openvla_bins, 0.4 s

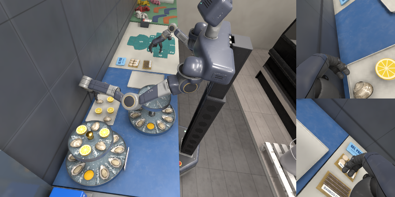R 65 -412 1383, -7 68 73, -100 -2 -7, 59, tips 15 10 124, 24 83 125, 6 83 125, -10 40 66, -21 39 60. L -364 -19 1130, -6 72 69, 12 69 -71, 53, tips 15 -13 124, 24 -81 125, 6 -81 125, -10 -40 66, -21 -39 59. Base. Camera 910, 6 -68 -73

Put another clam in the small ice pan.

128 128 128 128 128 128 155 128 128 128 128 128 128 128 128 128 128 128 128 128 128 128 128 132 132 128 128 128 141 128 128 128 128 128 128 128 128 128 128 128 128 128 128 128 128 128 128
